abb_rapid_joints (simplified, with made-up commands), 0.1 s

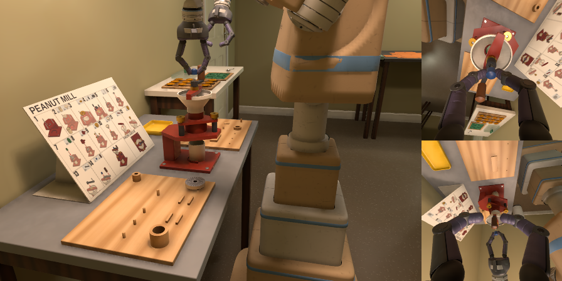R joints 108 55 -76 120 -83 28 -6, 347 -227 362, 8 42 -90, -98 18 0, 27, tips 0 -22 130, 0 22 131. L joints 121 0 -101 94 -68 25 30, 361 13 315, 6 -13 -99, 93 37 0, 10, tips 0 13 144, 0 -14 146. Torso joints 522. Base. Camera 65 969 478, 23 -90 -37, -97 -24 -2
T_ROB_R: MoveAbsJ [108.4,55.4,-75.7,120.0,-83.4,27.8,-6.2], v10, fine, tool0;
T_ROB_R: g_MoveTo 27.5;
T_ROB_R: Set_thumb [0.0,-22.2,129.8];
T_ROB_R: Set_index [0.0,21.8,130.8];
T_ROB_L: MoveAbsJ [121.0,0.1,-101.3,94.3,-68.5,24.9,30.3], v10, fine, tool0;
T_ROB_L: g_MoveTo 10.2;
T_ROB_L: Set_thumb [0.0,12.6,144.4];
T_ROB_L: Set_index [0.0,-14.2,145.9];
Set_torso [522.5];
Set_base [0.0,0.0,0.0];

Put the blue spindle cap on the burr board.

T_ROB_R: g_MoveTo 28.0;
T_ROB_R: Set_thumb [0.0,-22.3,129.8];
T_ROB_R: Set_index [0.0,21.6,131.2];
T_ROB_L: MoveAbsJ [122.2,0.1,-100.7,93.6,-69.2,26.5,29.9], v60, fine, tool0;
T_ROB_L: g_MoveTo 0.0;
T_ROB_L: Set_thumb [0.0,-17.1,125.4];
T_ROB_L: Set_index [0.0,31.6,112.2];
Set_base [0.1,0.1,0.0];
